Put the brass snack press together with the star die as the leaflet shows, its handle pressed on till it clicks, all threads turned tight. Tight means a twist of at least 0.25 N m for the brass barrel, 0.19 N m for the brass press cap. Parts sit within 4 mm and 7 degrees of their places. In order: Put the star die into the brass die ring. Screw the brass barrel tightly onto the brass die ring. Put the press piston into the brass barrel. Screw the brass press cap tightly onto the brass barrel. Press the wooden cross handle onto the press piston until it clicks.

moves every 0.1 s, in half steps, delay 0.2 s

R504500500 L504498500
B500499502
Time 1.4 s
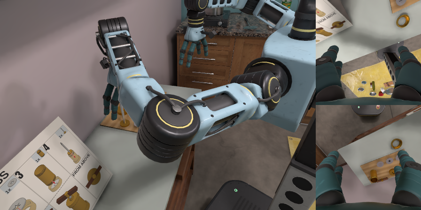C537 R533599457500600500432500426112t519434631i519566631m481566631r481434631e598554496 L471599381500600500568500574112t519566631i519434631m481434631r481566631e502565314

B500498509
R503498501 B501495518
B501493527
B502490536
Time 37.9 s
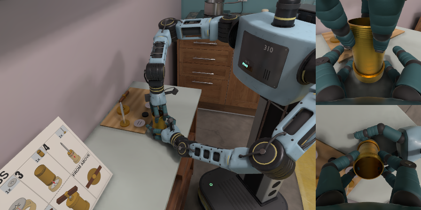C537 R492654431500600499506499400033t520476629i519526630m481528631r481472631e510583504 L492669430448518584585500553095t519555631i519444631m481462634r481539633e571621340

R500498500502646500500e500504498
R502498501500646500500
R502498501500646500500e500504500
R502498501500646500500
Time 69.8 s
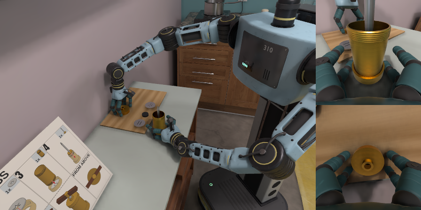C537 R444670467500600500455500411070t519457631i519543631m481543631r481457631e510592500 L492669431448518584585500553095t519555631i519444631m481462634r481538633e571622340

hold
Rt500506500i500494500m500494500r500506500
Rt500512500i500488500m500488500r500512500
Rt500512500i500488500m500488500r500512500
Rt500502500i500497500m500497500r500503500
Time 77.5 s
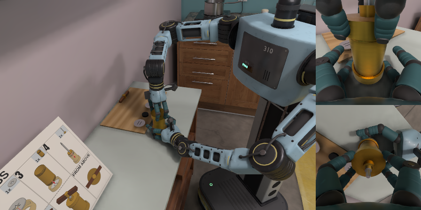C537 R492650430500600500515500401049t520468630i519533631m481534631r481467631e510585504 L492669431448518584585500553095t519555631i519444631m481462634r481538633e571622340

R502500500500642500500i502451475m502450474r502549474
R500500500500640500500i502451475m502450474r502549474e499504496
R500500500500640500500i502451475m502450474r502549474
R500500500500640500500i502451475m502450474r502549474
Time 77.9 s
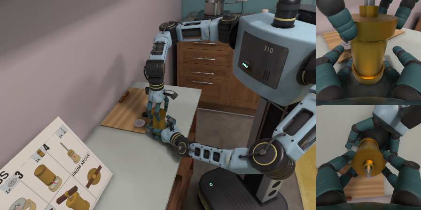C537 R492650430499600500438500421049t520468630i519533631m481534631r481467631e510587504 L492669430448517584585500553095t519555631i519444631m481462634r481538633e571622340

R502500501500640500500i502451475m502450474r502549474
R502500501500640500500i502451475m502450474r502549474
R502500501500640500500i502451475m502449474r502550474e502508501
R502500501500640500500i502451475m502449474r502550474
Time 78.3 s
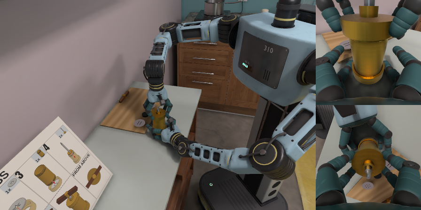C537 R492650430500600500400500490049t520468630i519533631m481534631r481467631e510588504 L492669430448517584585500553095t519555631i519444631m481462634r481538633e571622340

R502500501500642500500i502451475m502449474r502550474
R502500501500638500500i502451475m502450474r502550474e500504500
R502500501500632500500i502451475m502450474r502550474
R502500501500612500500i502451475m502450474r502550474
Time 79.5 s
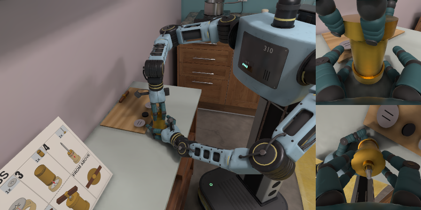C537 R492650430501600500485500599051t520466630i519533631m481534631r481466631e511590504 L492669431448517584585500553095t519555631i519444631m481462634r481538633e571622340

Rt499509498i501485497m501485497r501515497
Rt500499500i500501500m500501500r500499500
Rt500497500i500503500m500503500r500497500
R504500499500494500500t500496500i500505500m500505500r500496500
R504500499500482500500t499493500i500508500m500508500r500494500
R504500499500464500500t499493501m500505500r500494500
R502500500500430502500t499496501i500504500r500497500
R501500498500398502500i500501500e497490497
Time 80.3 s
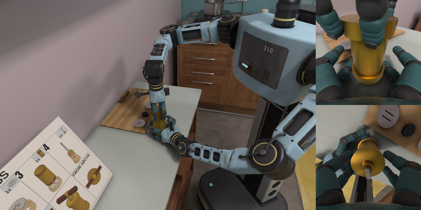C537 R492651430501600500479500598064t519460630i519539631m481541631r481460631e511590504 L492669431448518584585500553095t519555631i519444631m481462634r481538633e571622340

R501498498500374500500t500501500
R501498498500360500500
R502498500500354500500
R502498500500352500500
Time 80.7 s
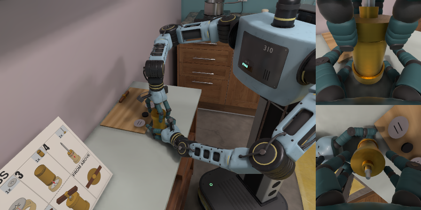C537 R492651430500600500429500570068t519458631i519542631m481542631r481458631e511589504 L492669431448518584585500553095t519555631i519444631m481462634r481538633e571622340

R502498500500352500500e498490499
R504500499500352500500
R504500499500350500500
R502498500500350500500
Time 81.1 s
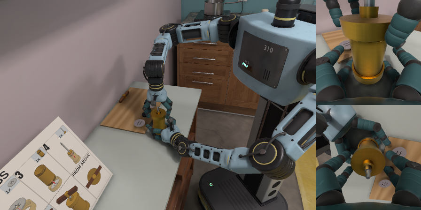C537 R492651430500600500400500493068t519458631i519542631m481542631r481458631e511588504 L492669431448518584585500553095t519555631i519444631m481462634r481538633e571622340

R501498498500350500500e498492499
R501498498500352500500
R501498498500352500500
R502498500500352500500e497490497
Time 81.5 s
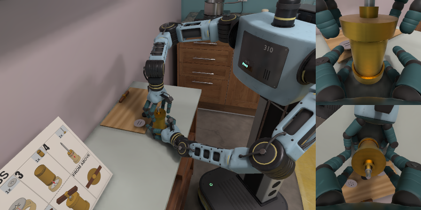C537 R492651430500600500441500419068t519458631i519542631m481542631r481458631e510587504 L492669431448518584585500553095t519555631i519444631m481462634r481538633e571622340

R502500500500350500500
R502500500500350500500
R502498500500350502500
R504498499500352502500e497490495
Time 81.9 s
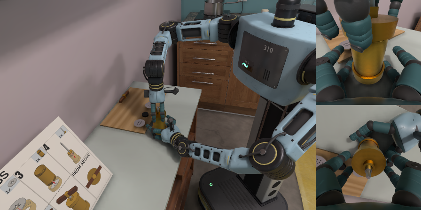C537 R492651430500600499523499403068t519458631i519542631m481542631r481458631e510586504 L492669431448518584585500553095t519555631i519444631m481462634r481538633e571622340

R504498499500352502500
R504498499500352500500
R502498500500356500500
R502500500500366500500
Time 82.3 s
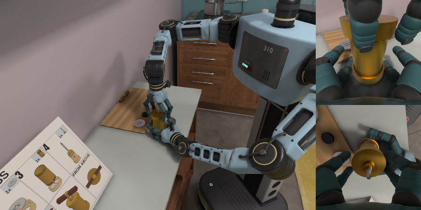C537 R492651430500600499589500454068t519458631i519542631m481542631r481458631e510584504 L492669431448518584585500553095t519555631i519444631m481462634r481538633e571622340

R501500498500392502500
R501500498500422502500
R502498500500456502500e497490495
hold
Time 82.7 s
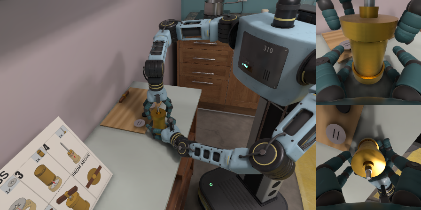C537 R492651430500600499597500525068t519458631i519542631m481542631r481458631e510584504 L492669431448518584585500553095t519555631i519444631m481462634r481538633e571622340

R504498499500494500500
hold
hold
hold
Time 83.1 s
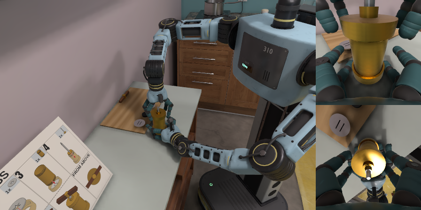C537 R492651430500600500592500538068t519458631i519542631m481542631r481458631e510583504 L492669431448518584585500553095t519555631i519444631m481462634r481538633e571623340

R501498498t500512500i500488500m500488500r500512500
Rt500510499i500485499m500485499r500515499
R501498498500502500500t500503500i500496500m500496500r500504500
R501498498500506500500t500506499i500491499m500491499r500510499
R501498498500518500500t500522495i500468491m500468491r500532491
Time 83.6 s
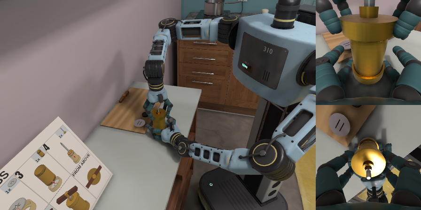C537 R492651430500600500593500538055t519465631i519535631m481535631r481464631e510583504 L492669431448518584585500553095t519555631i519444631m481462634r481538633e571622340

R501498498500536500500t500535488i500450477m500450477r500550477
R501498498500568500500t500537485i500445470m500446470r500554471
R501498498500600500500
R501498498500626502500
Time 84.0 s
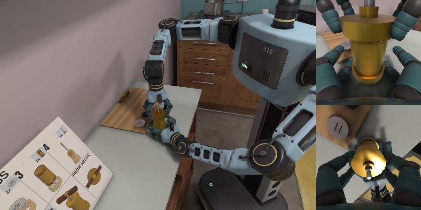C537 R492651430501600499598499520049t520468630i519534631m481533631r481467631e510583504 L492669431448518584585500553095t519555631i519444631m481462634r481538633e571622340

R501498498502640501500t498534486i500447471m500448471r500551472
R501498498502648500500t498533487i500448472m500449472r500550473e499502496
R501498498500650500500i500449473m500449473r500550474
R502498500500650500500
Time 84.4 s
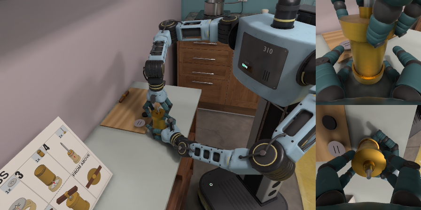C537 R492651430500600500585500447049t520469630i519534631m481533631r481467631e510585504 L492669430448518584585500553095t519555631i519444631m481462634r481538633e571622340

R504498499500648500500
R502498500502648500500
R501498498502650500500e499506496
R501498498500650500500
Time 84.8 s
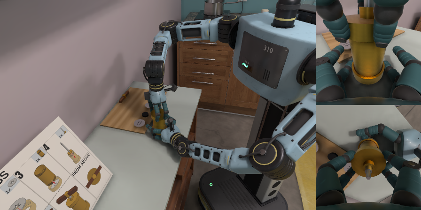C537 R492651430500600499514499401049t520469630i519534631m481533631r481467631e510586504 L492669430448518584585500553095t519555631i519444631m481462634r481538633e571622340

R502498500500650500500
R502498500500650500500e500504498
R502498500500650500500i501448473r501550474
R502498500500650500500
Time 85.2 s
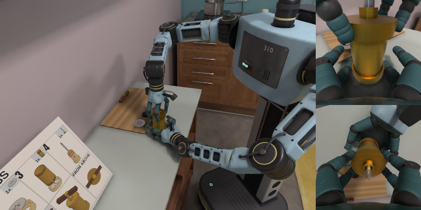C537 R492651430500600500426500433049t520468630i519534631m481533631r481467631e510587504 L492669430448518584585500552095t519555631i519444631m481462634r481538633e571622340

R502498500500648500500
R502498500500648500500e499504496
R502498500500648500500
R502498500500650500500
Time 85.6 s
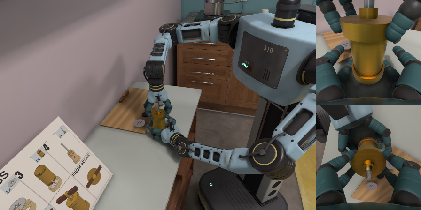C537 R492651430500600501400500502049t520468630i519534631m481533631r481467631e510588504 L492669430448518584585500552095t519555631i519444631m481462634r481538633e571622340

R502498500500650500500
R502498500498644500500
R502498500498634500500e502506500
R502498500500608500500
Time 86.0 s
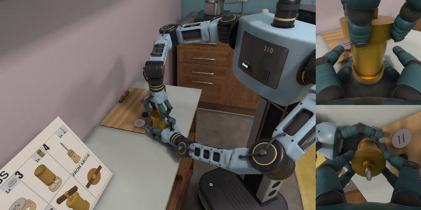C537 R492651430500600501436500577049t520468630i519534631m481533631r481467631e511590503 L492669430448518584585500552095t519555631i519444631m481462634r481538633e571622340

R502498500500578500500
R502496500500544500500t498533488i501448472m501449473r501550474
Ri501448472m501449473r501550474
Ri501448472m501449473r501550474
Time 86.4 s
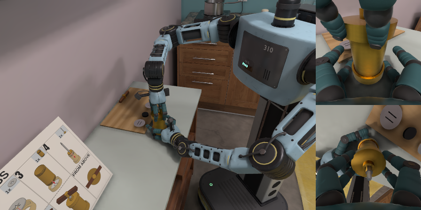C537 R492651430501600501483500598049t520468630i519534631m481533631r481467631e511591503 L492669430448518584585500552095t519555631i519444631m481462634r481538633e571622340

Ri501448472m501449473r501550474
Ri501448472m501449473r501550474
Ri501448472m501449473r501550474
Rt499518495i501470491m501471491r501529491
Rt499500500i500501500m500501500r500501500
Rt500498500i500502500m500502500r500498500
Rt500497500i500504500m500504500r500497500
R502498500500490500500t500493500i500507500m500507500r500493500
R502498500500476500500t499492501i500507500m500507500r500493500
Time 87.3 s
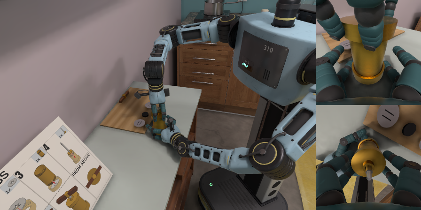C537 R492651430501600500485500599056t520465630i519537631m481537631r481463631e511591504 L492669430448518584585500553095t519555631i519444631m481462634r481538633e571622340

R502500500500448500500t499494501i500504500m500504500r500495500
R502500500500414500500t499498501i500501500m500501500r500499500
R502500500500384500500i500499500e498492500
R504498499498366500500t500501500
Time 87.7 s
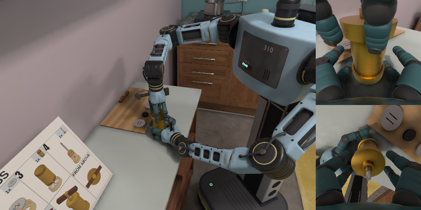C537 R492651430501600501461500592069t519458631i519542631m481542631r481458631e511590504 L492669430448518584585500553095t519555631i519444631m481462634r481538633e571622340

R504498499498356500500
R504498499500352500500
R502498500500350500500e495486497
R502498500500350500500
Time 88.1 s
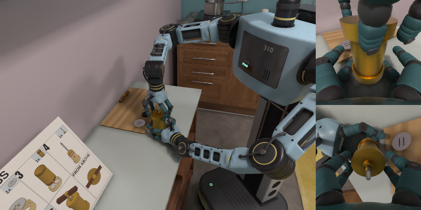C537 R492651430500600500407500536067t519459631i519542631m481542631r481458631e511589504 L492669430448518584585500553095t519555631i519444631m481462634r481538633e571622340

R502500500500352500500
R502498500500352500500
R502498500500350500500
R502498500500350500500e497488497
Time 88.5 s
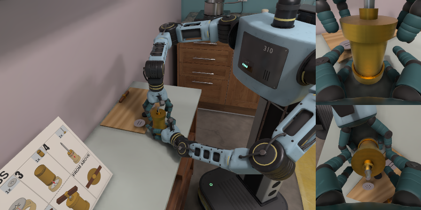C537 R492651430500600500412500452067t519459631i519542631m481542631r481458631e510587504 L492669430448518584585500553095t519555631i519444631m481462634r481538633e571622340

R502498500500350500500
R502498500500352500500
R502500500500352500500
R502500500500352500500
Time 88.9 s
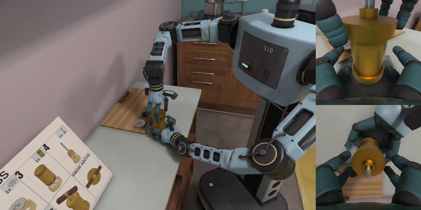C537 R492651430500600500480500402067t519459631i519542631m481542631r481458631e510586504 L492669430448518584585500553095t519555631i519444631m481462634r481538633e571622340

R502500500500350500500e497490497
R504498499500350500500
R504498499500350502500
R504498499500350502500
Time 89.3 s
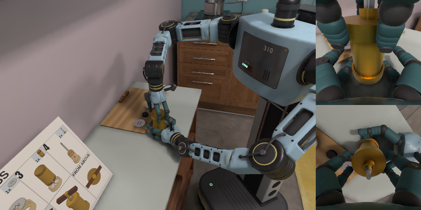C537 R492651430500600499569499428067t519459631i519542631m481542631r481458631e510585504 L492669430448518584585500553095t519555631i519444631m481462634r481538633e571622340

R502498500500354502500
R502498500500358500500
R501498498500378500500e497490495
R502498500500406500500
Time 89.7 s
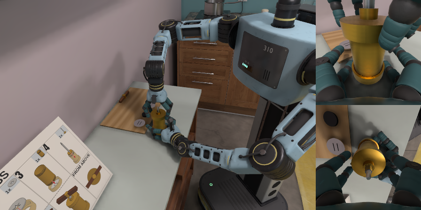C537 R492651430500600499600500494067t519459631i519542631m481542631r481458631e510585504 L492669430448518584585500553095t519555631i519444631m481462634r481538633e571622340

R502498500500440500500
hold
hold
hold
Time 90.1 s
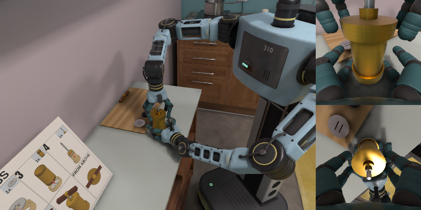C537 R492651430501600500593499537067t519459631i519542631m481542631r481458631e510583504 L492669430448518584585500553095t519555631i519444631m481462634r481538633e571622340

hold
R503500497t500506500i500494500m500494500r500506500
Rt500504500
Rt500516498i500475496m500475496r500525496
R501498498500504502500t500505500i500495500m500495500r500505500
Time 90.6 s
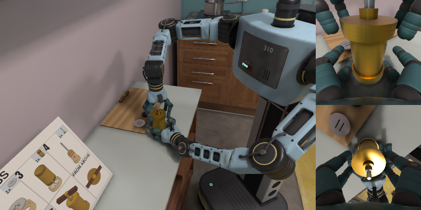C537 R492651430501600500593499537060t519462631i519538631m481538631r481462631e510583503 L492669430448518584585500553095t519555631i519444631m481462634r481538633e571622340

R501498498500518502500t500504500i500494500m500494500r500506500
R501498498500536500500t500519496i500471492m500471492r500529492
R501498498500570500500t500533488i500451478m500451478r500547478
R501498498500600500500t500538484i500445469m500445470r500553470
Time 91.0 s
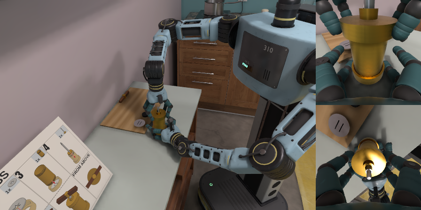C537 R492651430500600500596500529053t519466631i519535631m481535631r481467631e510583503 L492669430448518584585500553095t519555631i519444631m481462634r481538633e571622340

R504498499500626500500
R504498499500640500500t499536486e500502500
R504498499500646502500
R503498497502650501500
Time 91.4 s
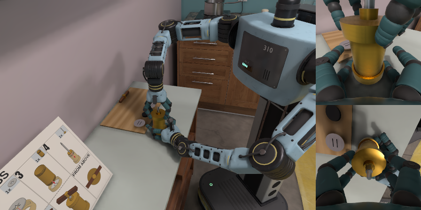C537 R492651430501600499594499466050t520468630i519534631m481534631r481468631e510585504 L492669430448518584585500553095t519555631i519444631m481462634r481538633e571622340

R503498497502650500500
R501498498500650500500
R501498498500650500500e500504498
R502498500500650500500
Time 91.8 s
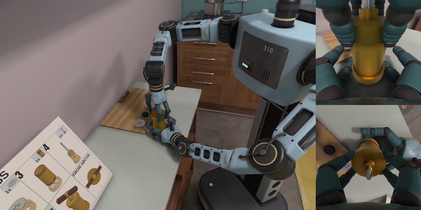C537 R492651430500600500524500403050t520468630i519534631m481534631r481468631e510586504 L492669430448518584585500553095t519555631i519444631m481462634r481538633e571622340

R501498498500648500500
R501498498500648500500
R501498498500650500500
R501498498500650500500e499504496
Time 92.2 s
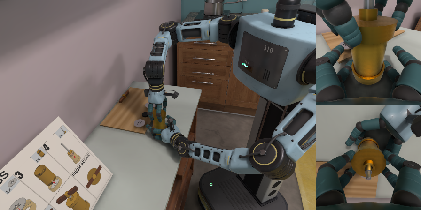C537 R492651430500600500451500413050t520468630i519534631m481534631r481468631e510587504 L492669430448518584585500553095t519555631i519444631m481462634r481538633e571622340

R501498498500650500500
R501498498500650500500
R501498498500650500500
R501498498500650500500e499504496
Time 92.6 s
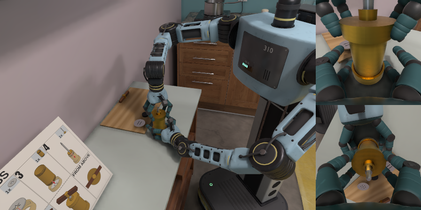C537 R492651430500600500400500491050t520468630i519534631m481534631r481468631e510588503 L492669430448518584585500553095t519555631i519444631m481462634r481538633e571622340

R500498498500648500500
R500498500500648500500
R500498500500644500500
R500498500500636502500
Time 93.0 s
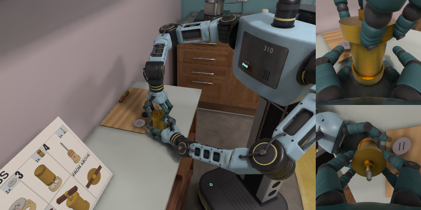C537 R492651430500600501421500562050t520468630i519534631m481534631r481468631e510589503 L492669430448518584585500552095t519555631i519444631m481462634r481538633e571622340

R500496500500608502500
R502498500500578502500
R502496500498544500500
hold
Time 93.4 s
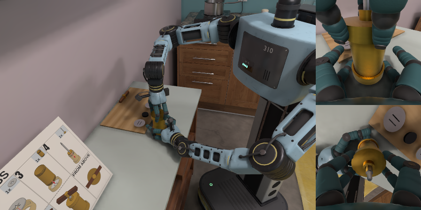C537 R492652430501600501477499597050t520468630i519534631m481534631r481468631e511591503 L492669430448518584585500552095t519555631i519444631m481462634r481538633e571622340

R500496500
hold
hold
Rt499519495i501468490m501469490r501530490
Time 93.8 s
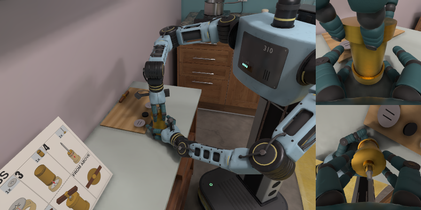C537 R492652430501600500486500599052t520467630i519535631m481535631r481467631e511591503 L492669430448518584585500552095t519555631i519444631m481462634r481538633e571622340

Rt500499500i500500499m500499500r500500501
R502496500500498502500t500498500i500502500m500502500r500498500
R502496500500496502500t500497500i500504500m500504500r500496500
R502498500500482500500t500493500i500507500m500507500r500493499e498492499
R502498500500464500500t499492501m500507500r500493500
R502500500500430500500t499495501i500503500m500504500r500495500
R502500500500398500500t499499500m500501500r500498500
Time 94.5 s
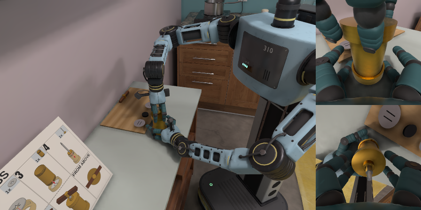C537 R492651430500600500477500597066t519459631i519541631m481541631r481460631e511590503 L492669430448518584585500553095t519555631i519444631m481462634r481538633e571622340

R502500500500372500500m500499500
R502498500500360500500e498490499
R502498500500354500500
R502498500500352500500
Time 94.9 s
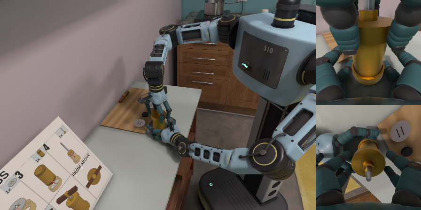C537 R492651430500600501416500555067t518458631i519542631m481542631r481458631e510590503 L492669430448518584585500553095t519555631i519444631m481462634r481538633e571622340

R504500501500350500500
R504498499500350500500e498490500
R502498500500350500500
R502498500500350500500
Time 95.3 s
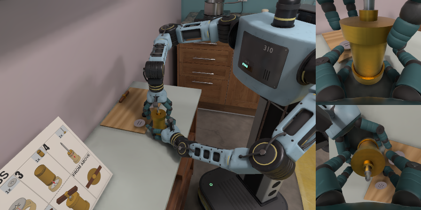C537 R492651430500600500402500482067t518458631i519542631m481542631r481458631e510588503 L492669430448518584585500553095t519555631i519444631m481462634r481538633e571622340

R502498500500352500500
R502498500500352500500e498490499
R502498500500350500500
R502498500500350500500
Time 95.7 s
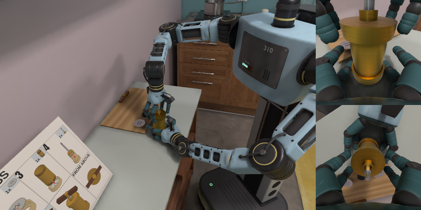C537 R492651430500600500449500414067t518458631i519542631m481542631r481458631e510587504 L492669430448518584585500553095t519555631i519444631m481462634r481538633e571622340

R504498499500350500500
R504498499500350500500e497490497
R502500500500350500500
R502500500500350502500
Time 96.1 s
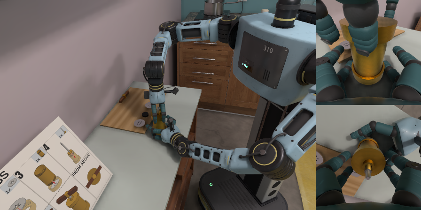C537 R492651430500600499533499406067t518458631i519542631m481542631r481458631e510586504 L492669430448518584585500553095t519555631i519444631m481462634r481538633e571622340

R502500500500352502500
R504498499500352502500
R502498500500356500500e496490493
R502498500500364500500
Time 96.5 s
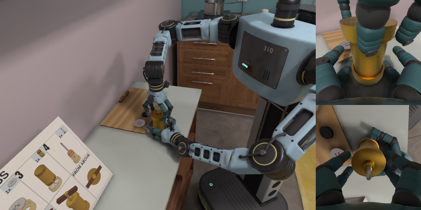C537 R492651430500600499593500464067t518458631i519542631m481542631r481458631e510585504 L492669430448518584585500553095t519555631i519444631m481462634r481538633e571622340

R502498500500392500500
R504498499500422502500
R504498499500456502500
hold
